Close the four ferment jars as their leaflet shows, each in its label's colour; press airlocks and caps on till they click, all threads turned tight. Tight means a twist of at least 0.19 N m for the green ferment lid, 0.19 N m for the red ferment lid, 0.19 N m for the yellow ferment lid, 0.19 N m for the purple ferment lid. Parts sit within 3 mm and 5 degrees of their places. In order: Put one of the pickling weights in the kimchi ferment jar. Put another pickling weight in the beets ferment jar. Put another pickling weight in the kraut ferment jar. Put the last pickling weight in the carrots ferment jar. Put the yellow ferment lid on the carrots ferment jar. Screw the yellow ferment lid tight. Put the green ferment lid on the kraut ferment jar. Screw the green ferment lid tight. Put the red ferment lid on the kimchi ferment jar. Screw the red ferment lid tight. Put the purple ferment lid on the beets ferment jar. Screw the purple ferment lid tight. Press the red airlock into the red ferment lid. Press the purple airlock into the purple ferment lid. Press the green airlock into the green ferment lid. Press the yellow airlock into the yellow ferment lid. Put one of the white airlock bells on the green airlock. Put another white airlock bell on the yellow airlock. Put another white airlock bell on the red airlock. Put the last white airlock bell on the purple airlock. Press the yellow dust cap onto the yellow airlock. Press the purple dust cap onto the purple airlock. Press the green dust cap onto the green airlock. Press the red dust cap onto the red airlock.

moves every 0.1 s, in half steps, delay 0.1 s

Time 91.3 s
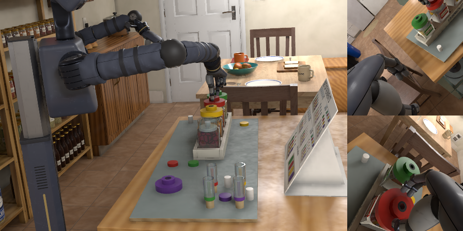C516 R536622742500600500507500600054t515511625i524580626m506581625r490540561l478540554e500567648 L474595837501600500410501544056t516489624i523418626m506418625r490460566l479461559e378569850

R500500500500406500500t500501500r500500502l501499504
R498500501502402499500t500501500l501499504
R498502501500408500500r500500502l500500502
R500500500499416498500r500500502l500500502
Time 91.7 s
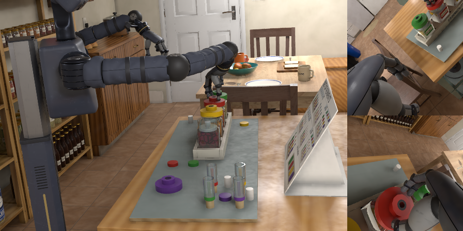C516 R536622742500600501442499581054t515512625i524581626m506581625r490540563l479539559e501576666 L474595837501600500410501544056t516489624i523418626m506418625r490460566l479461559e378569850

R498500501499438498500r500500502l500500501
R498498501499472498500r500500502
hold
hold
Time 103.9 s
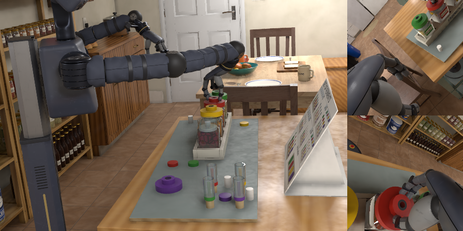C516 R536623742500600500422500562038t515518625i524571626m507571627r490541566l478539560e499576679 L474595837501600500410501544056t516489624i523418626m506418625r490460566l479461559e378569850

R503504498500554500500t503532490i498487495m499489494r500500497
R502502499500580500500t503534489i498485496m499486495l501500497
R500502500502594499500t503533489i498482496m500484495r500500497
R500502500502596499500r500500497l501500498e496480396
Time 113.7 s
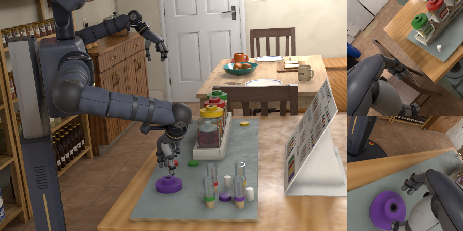C516 R489647613500600501462499593059t515510624i524584626m506584626r490540566l479539559e430574577 L475595837501600500410501544056t516489624i523418626m506418625r490460566l479461559e378568850

R499506498
hold
hold
hold
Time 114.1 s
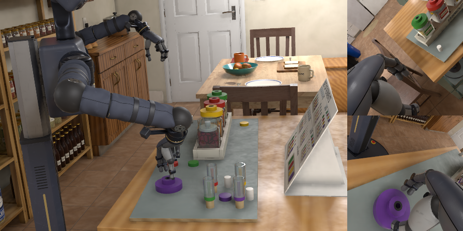C516 R489649613501600500461501592059t515510624i524584626m506584626r490540566l479539559e430574577 L475595837501600500410501544056t516489624i523418626m506418625r490460566l479461559e378568850

R501500502
R502500503
hold
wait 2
R497518500501502502500t500506500i500496499m500495499
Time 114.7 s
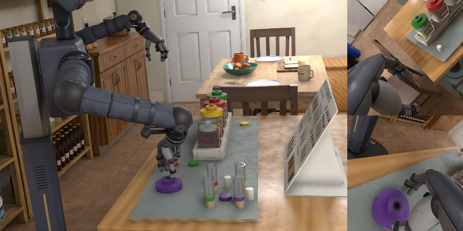C516 R490649613501600500461501592059t515510624i524584626m506584626r490540566l479539559e431574577 L475595837501600500410501544056t516489624i523418626m506418625r490460566l479461559e378568850

R496534501
R498530501i500495500m500495500
R500514500t500504500i500495500m500496500
R500504500t500504500i500495500m500496500
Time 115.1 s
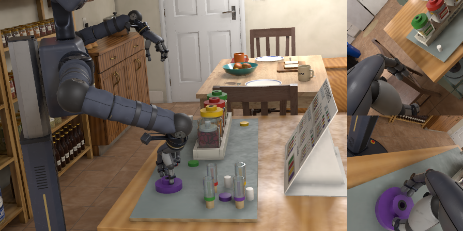C516 R489654613500600500462500593048t515515624i524579625m506578625r490540566l479539559e433574578 L475595837501600500410501544056t516489624i523418626m506418625r490460566l479461559e378568850

Ri500495500m500495500
Rt500504500i500495500m500495500
Rt500504500i500496500m500496500
Rt500499500i500495500m500501500
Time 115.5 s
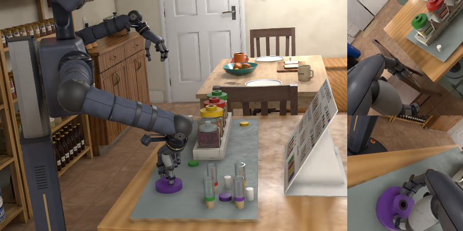C516 R489654613500600500462500593039t515519624i524573625m506573625r490540566l479539559e433574578 L475595837501600500410501544056t516489624i523418626m506418625r490460566l479461559e378568850

R500498500t500503500i499499500m500498500
R501486502t501510498i499497499m500495498r500500498l500501498
R503470508500496500500t501515497i499495499m500493498r500500497l501500497
R514450527500486500500t501511498i499496499m500495499r500500497l501501497
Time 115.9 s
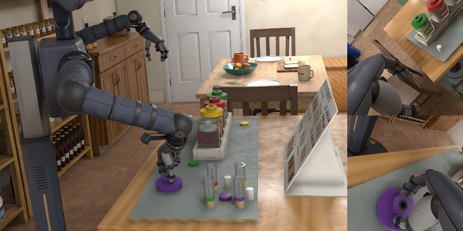C516 R489651614500600500461500592037t515520624i524572625m506572625r490540564l479539557e432574578 L475595837501600500410501544056t516489624i523418626m506418625r490460566l479461559e378568850

R527436547500474500500t500511498i499494499m500494499r500500497l501501498
R538434567500460500500r500500497l501501498
R544438578500448500500t500511498r500500497l500500498
R546444581498444501500t501512498m500493498r500500497l500500498
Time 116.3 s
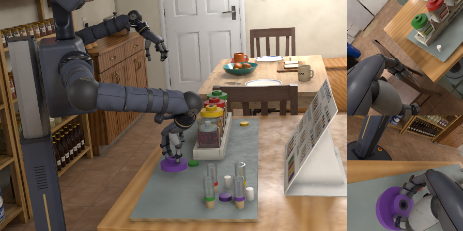C516 R497637627500600500437500578037t515520624i523572625m506573625r490540561l479540555e445574581 L474595837501600500410501544056t516489624i523418626m506418625r490460566l479461559e378568850

R546448581498442501500t501514498i500493499l500500498
R546448584500442500500m500492498r500501497l500501498e609484557 Le499500498
R546450586500442500500t501515497e602478564
R547450585500442500500i499492499l500501499e602478577
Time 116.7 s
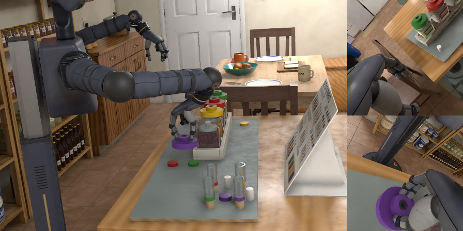C516 R506626645500600500410500544037t515520624i524572625m506572625r490541557l479541552e468571593 L475595837501600500410501544056t516489624i523418626m506418625r490460566l479461559e378568850

R546450584500442500500t501516497r499501499l500501499e596480585
R547452585500444500500e586476592
R546458586500444500500i499493498r500501499e578466602
R548462590500444500500e570452613
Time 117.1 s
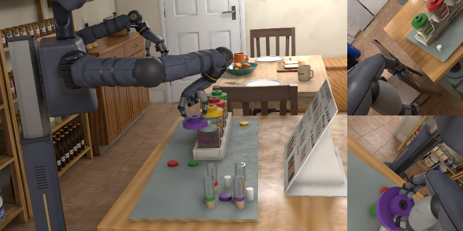C516 R516616664500600500400500502036t515520624i524571626m506572625r490542556l478542551e487565613 L475595837501600500410501544056t516489624i523418626m506418625r490460566l479461559e378568850

R548470590500446500500e556442619
R542492576499460498500e539456604
R533514561500476497500e527486579
R519526533
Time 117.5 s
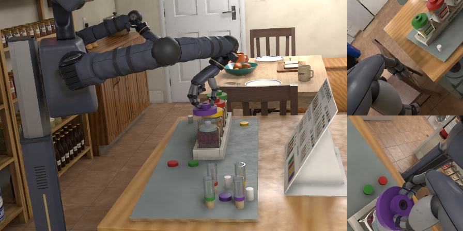C516 R525614681500600500404500472036t515520624i524571625m506572625r490542556l478542551e496557636 L474595838501600500410501544056t516489624i523418626m506418625r490460566l479461559e378568850

R507528509502496499500
R502516499
hold
hold
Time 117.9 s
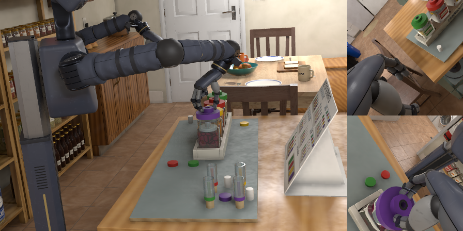C516 R526618682500600500405500470036t515520624i524571625m506572625r490542556l478542551e497559638 L475595837501600500410501544056t516489624i523418626m506418625r490460566l479461559e378568850

hold
R502510499501502502500t502519496i499491498m499490497r499501500
R502520496504502505500t503530491i498486496m499485494
R500524497t504533489i498484496m499483494
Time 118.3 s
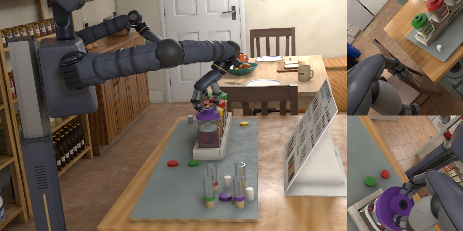C516 R526620682499600501404499471036t515521624i524571625m506572625r490543556l478542551e497560637 L474595837501600500410501544056t516489624i523418626m506418625r490460566l479461559e378568850

R499520498t504534489i498483496m500482494
R498514501
R500506500502504499500
R500502500502532499500t503534488i497483495e495498484
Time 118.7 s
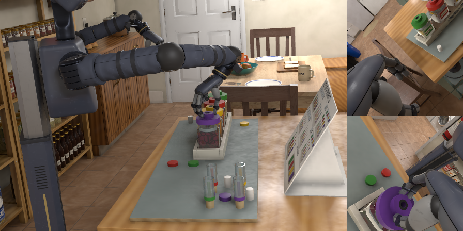C516 R526623682499600502404499472035t516521624i525571625m507572625r490543556l478542551e497562637 L474595837501600500410501544056t516489624i523418626m506418625r490460566l479461559e378568850

R499504498500564500500
R499504498500592500500
R499504498500606500500e469502425
R499504498501612502500
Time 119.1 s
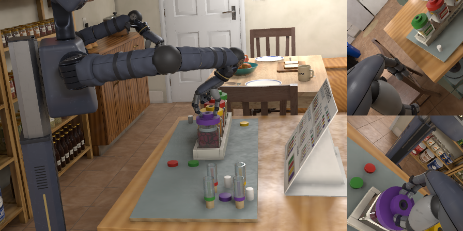C516 R526623682501600502405500532035t515521624i524571625m506572625r490543556l478542551e493563626 L475595837501600500410501544056t516489624i523418626m506418625r490460566l479461559e378569850

R499502498503614500500e449502407
R500504500502616499500
R498504501500614500500e434494414
R500502500503608500500
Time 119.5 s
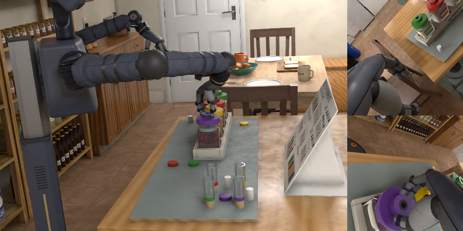C516 R526623682502600501461500592035t515521624i524571625m506572625r490543556l478542551e482562607 L474595837501600500410501544056t516489624i523418626m506418625r490460566l479461559e378568850

R500502500503602500500e441482442
R498502501502590499500
R498502501502576499500
R500502500503568500500
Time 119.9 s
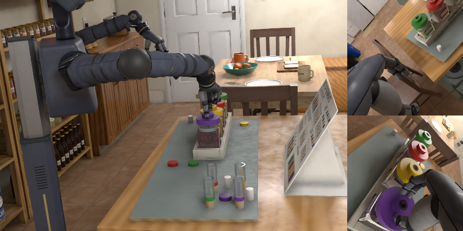C516 R526623682503600500527499596035t514521624i524571625m506572625r490543556l478542551e472558598 L474595837501600500410501544056t516489624i523418626m506418625r490460566l479461559e378568850

R500502500501564502500
R498502501500564500500e493490498
R498502501500564500500e499516496
R498502501500564500500e508528501
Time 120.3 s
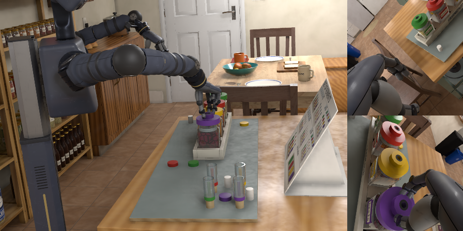C516 R526623683503600499568499574035t513521624i524571625m506572626r490543556l478542551e470557596 L474595837501600500410501544056t516489624i523418626m506418625r490460566l479461559e378568850

R500504500500572500500e519534508
R500504500498584501500
R500504500500594503500
R501504502500604500500
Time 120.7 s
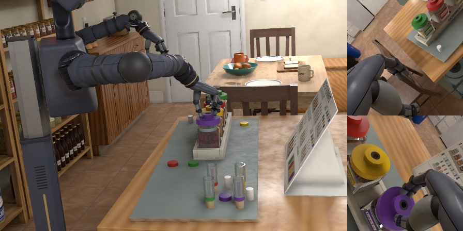C516 R526623683502600498597499522035t514521624i524571625m506572626r490543556l478542551e477561602 L474595837501600500410501544056t516489624i523418626m506418625r490460566l479461559e378568850

R500504500500612500500e570486585
R500504500498614501500t506534489m499481493
R500504500497614502500e564496603
R500504500498614504500e551486600
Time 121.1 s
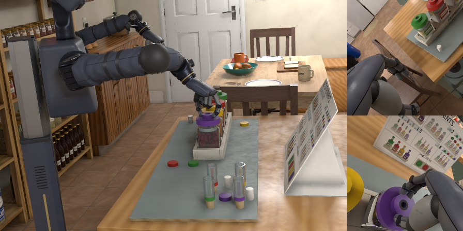C516 R526623683500600498582498443035t514521624i524571625m506572625r490543556l478542551e490559620 L474595837501600500410501544056t516489624i523418626m506418625r490460566l479461559e378568850

R500504500500614503500e537460601
R500504500500616503500e525448595
R498502501498602501500e515462577
R498502501498558501500
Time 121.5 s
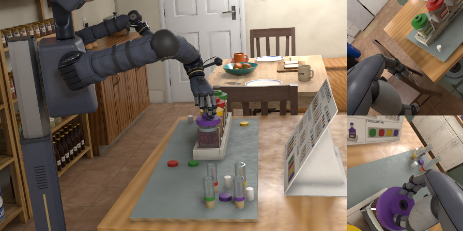C516 R526623682499600498515499401035t515521624i524571625m506572625r490543556l478542551e495550639 L474595837501600500410501544056t516489624i523418626m506418625r490460566l479461559e378568850

R498502501500520503500
hold
hold
Rt503523494i499489497m500488496
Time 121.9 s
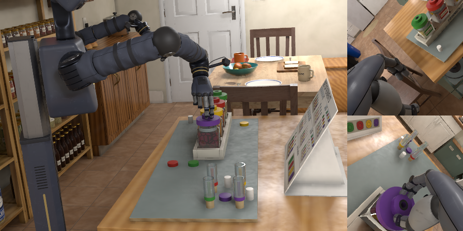C516 R526623682498600498507499400035t515521624i524571625m506572625r490543556l478542551e496550640 L474595837501600500410501544056t516489624i523418626m506418625r490460566l479461559e378568850

R498500501t500505499i500497499m500497499
R497496500502496499500t500499500i500501500m500501500
R497494500503488495500t500498500i499502500m500502500
R497494500502462496500t500497500i499503500m500503500e488484479
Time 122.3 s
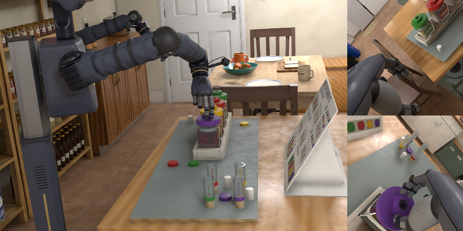C516 R526623682500600500511500401040t516519624i524573625m506574626r490543556l478542551e495549639 L475595837501600500410501544056t516489624i523418626m506418625r490460566l479461559e378568850

R497496500502434499500t499495500i500504500m500505500r500500501l500500501
R499498498500410500500t499492500i500508500m500508500r500499502l501498503
R500498500500394500500t500495500m500505500r500498506l500499503e468486431
R500500500500388500500t500498500i500503500r500499504l501498505
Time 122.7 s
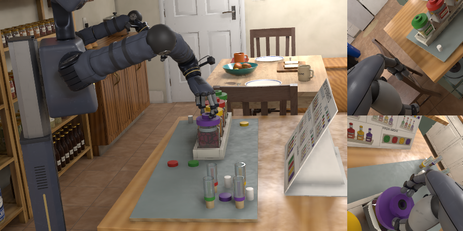C516 R526623682500600500567500426054t515512624i524581625m506581626r490542559l478540554e490546628 L474595837501600500410501544056t516489624i523418626m506418625r490460566l479461559e378568850

R499500498500388500500l500499503e451504406
R499500498500388500500r500500502l500500503e445532398
R500498500502388499500l500500502
R500500497502396499500r500500502
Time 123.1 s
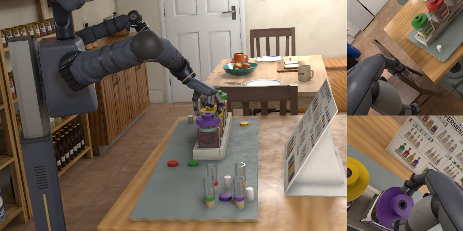C516 R526623683500600499600500501054t515512624i524581625m506581626r490541563l478540558e479551607 L474595837501600500410501544056t516489624i523418626m506418625r490460566l479461559e378568850

R500500497502406499500r500500502l501500501
R502500499503416500500r500500502l501500501
R503498500503424500500
R503498500503430500500r500499501l500499501
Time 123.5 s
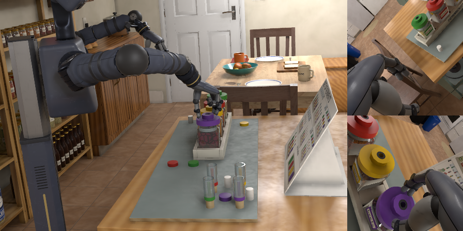C516 R526623683500600499579500562054t515512624i524581625m506581626r490541565l479540559e471557597 L474595837501600500410501544056t516489624i523418626m506418625r490460566l479461559e378568850

R502500499500432500500r500499501
R503500498500432500500e505534496
R502500499500430500500e514554502
R502502499500426500500e519554508
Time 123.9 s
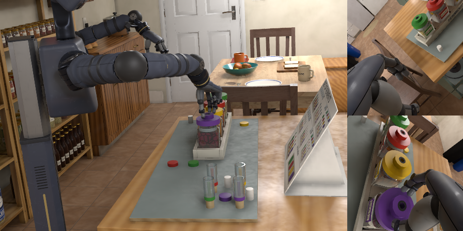C516 R526622682500600499538501592054t515512624i524581625m506581626r490540566l478539560e472563597 L474595837501600500410501544056t516489624i523418626m506418625r490460566l479461559e378568850

R502502499500416500500e531544524
R500500500500404500500
R500498503500394500500
R501500502500388500500
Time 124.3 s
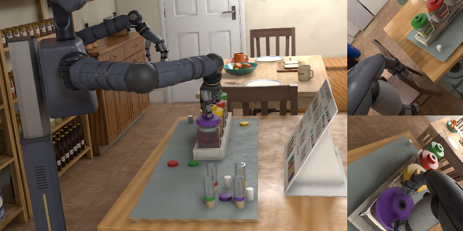C516 R526622682501600500471501596054t515512624i524581625m506581626r490540566l478539560e481571605 L475595837501600500410501544056t516489624i523418626m506418625r490460566l479461559e378569850

R500502500500386500500
R500502500498386501500e559492591 Le500498500
R500500500497386500500
R500498500496386498500e541482587
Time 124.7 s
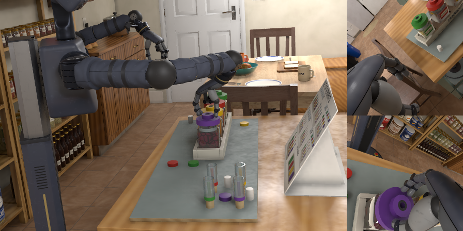C516 R526623682500600501409500541054t515512624i524581625m506581626r490540566l478539560e493571623 L475595837501600500410501544056t516489624i523418626m506418625r490460566l479461559e378568850

R498500501496386498500e533468581
R501498502496390498500e523446574
R502498499497424500500e511450550
R501500494497468500500
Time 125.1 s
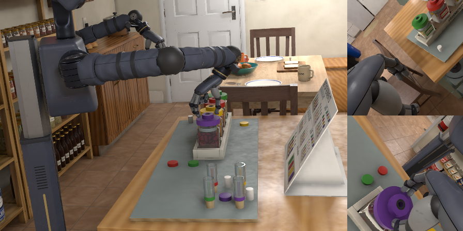C516 R526623683500600501405500469054t515512624i524581625m506581626r490540566l478539560e498563637 L474595837501600500410501544056t516489624i523418626m506418625r490460566l479461559e378568850

hold
hold
hold
hold
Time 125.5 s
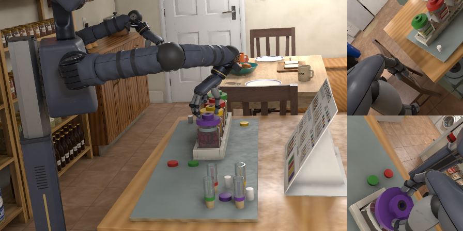C516 R526623682500600500406500466054t515512624i524581625m506581626r490540566l478539560e497562638 L475595837501600500410501544056t516489624i523418626m506418625r490460566l479461559e378568850

R500502503t500507500i500493500m500493500
R500504500t500512500i500488500m500488500
R500504500t500512500i500488500m500487500
R500502500500506500500t500511500i500489500m500488500
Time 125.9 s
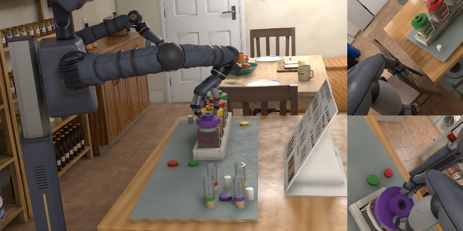C516 R526623682500600500406500467038t515519625i524573626m506572626r490540566l478539560e498562638 L475595837501600500410501544056t516489624i523418626m506418625r490460566l479461559e378568850

R500502500500532500500t501510498i499495499m500496498r500500499l501501499
R502504499500562500500t503524493i498489497m500491495r500500497l501500497
R502504499500586500500t504535488i497485495m500486493l501500497e486508453
R502502499500602500500t504533489i498484495r500500497l501500497
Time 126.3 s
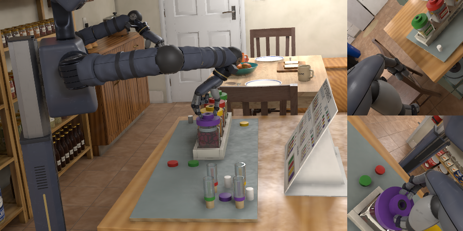C516 R526623683500600499400500507035t514521624i524572626m506571625r490540563l479539557e496564632 L475595837501600500410501544056t516489624i523418626m506418625r490460566l479461559e378568850

R499500498502608499500t505534488i498480495m499483494r500500497l501501497e465500421
R499500498502610499500
R499500498503610500500r500500497l500500498e449498413
R499500498503608500500i497481495r500501497l500500498
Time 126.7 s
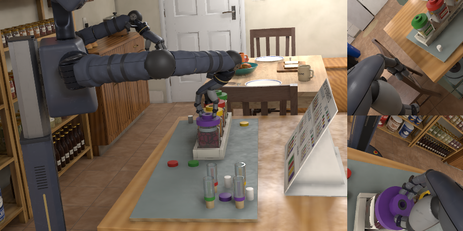C516 R526624682500600499436501577035t513521624i524571626m505570625r490540560l479540554e488564615 L475595837501600500410501544056t516489624i523418626m506418625r490460566l479461559e378568850

R499500498502608499500e438490422
R499500498502608499500
R497500500502596499500t506535488r500501498l500501499e446480448
R497500500502584499500
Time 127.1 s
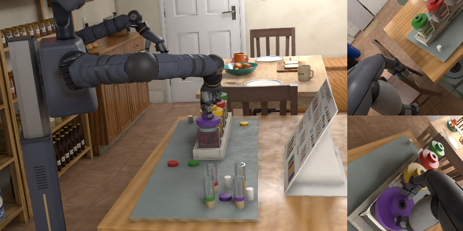C516 R526624682500600499508501600035t513521624i524572626m505570625r490541558l479540552e476561601 L474595837501600500410501544056t516489624i523418626m506418625r490460566l479461559e378568850

R497500500500578500500e468468479
R497500500500572500500r500501499l500501499
R496502501500566500500e487492490
R496502501500566500500e495512494
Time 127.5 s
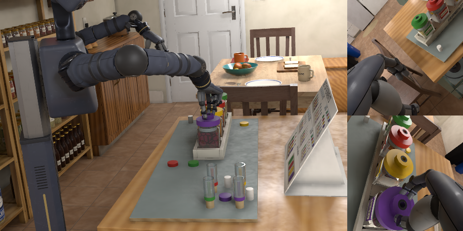C516 R526624682499600500558501582035t513521624i524572626m505570625r490542556l478541551e471557597 L475595837501600500410501544056t516489624i523418626m506418625r490460566l479461559e378568850

R497502500500570500500e503524498
R498502501499576498500e514530504
R498502501499580498500
R497500502499590498500
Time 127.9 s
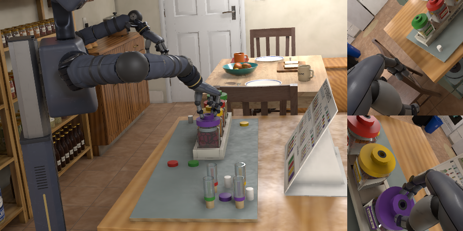C516 R526624682500600500592500539035t513521624i524572626m505571625r490542556l478542551e473561598 L475595837501600500410501544056t516489624i523418626m506418625r490460566l479461559e378568850

R497502502498600501500t508534488i498480494r499501499
R500502503498606501500e567482577
R500502503497608500500
R500502503497608500500e562486594
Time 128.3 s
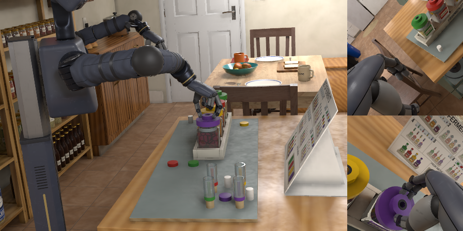C516 R526624682500600501593501464035t515521624i524571626m505570625r490543556l478542551e486558613 L474595837501600500410501544056t516489624i523418626m506418625r490460566l479461559e378568850

R500502503497606500500
R500502503498598501500e540486586
R500500503498588501500e527466579
R500500503498576501500e517466563
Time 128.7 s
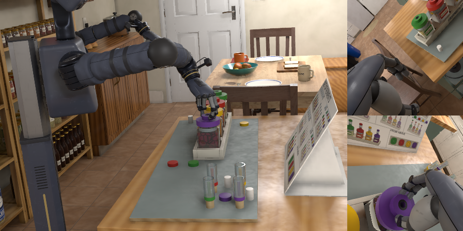C516 R526624682500600501546500411034t510522624i525571625m506571625r490543556l478542551e494554630 L475595837501600500410501544056t516489624i523418626m506418625r490460566l479461559e378568850

R500500503498562501500t512535488e511474550
R498500501498548501500
R497500502500538500500t517534488m499481493e505488529
R496500501500524500500t521534488m499480493
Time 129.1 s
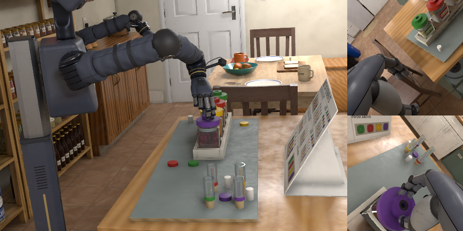C516 R527624682501600500512500401033t503523623i526569625m507573626r490543556l478542551e495551638 L475595837501600500410501544056t516489624i523418626m506418625r490460566l479461559e378568850

hold
Rt525534488i495483495
Rt526535487m498479492
Rt516528493i496487496m498484495
R496498501t508509499i498495499m499494499
R496496501t500499500i500501500m500501500
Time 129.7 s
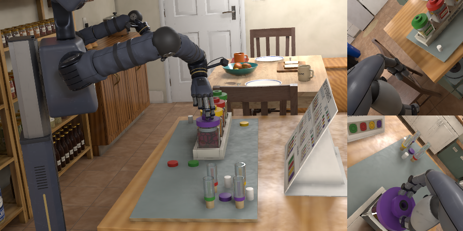C516 R527624682501600500509499400033t503523623i526569625m507573626r490543556l478542551e495550639 L475595837501600500410501544056t516489624i523418626m506418625r490460566l479461559e378568850

Rt500498500i500502500m500502500
R497496502t500497500i500503500m500503500
R498484501t500496500i500503500m500504500
R499470498t505489501i499511500m500510500r500498504l500498504
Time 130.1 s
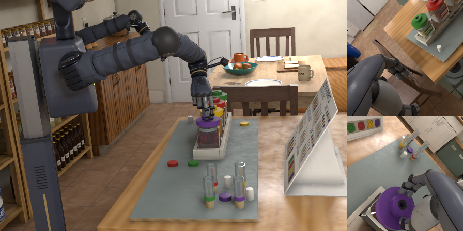C516 R526623682500600500507500400041t503519623i527574625m507577626r490543556l478542551e495549639 L475595837501600500410501544056t516489624i523418626m506418625r490460566l479461559e378568850

R498448488500496500500t509491501i498511500m499507499r500499504l500499503e481452492
R499432473500488500500t509494501i498507500m499503499r500498507l501498506e470440475
R498438443500472500500t506499501i498501500e460458437
R494460413500458500500t504500500r500500504l501499504e449484400
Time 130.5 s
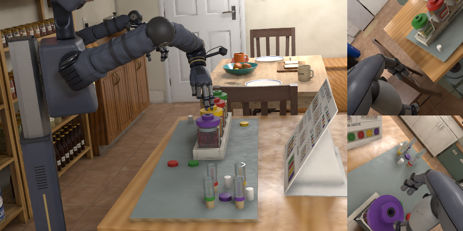C516 R526610676500600500518500402057t512511624i524583625m506583625r490540563l478539557e489540632 L474595838501600500410501544056t516489624i523418626m506418625r490460566l479461559e378568850

R495486391500450500500r500500502e436506377
R495506384500446500500r500500502l500500502e426536368
R495520384500442500500e413556368
R495528387500442500500r500500501e399578373
